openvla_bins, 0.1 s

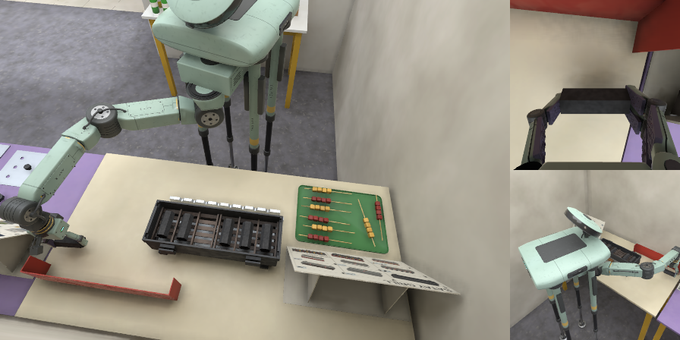R -652 252 934, -3 56 83, -100 -6 1, 89. Base. Camera 985, 2 -56 -83

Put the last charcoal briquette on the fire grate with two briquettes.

142 121 120 128 122 119 169 128 128 128
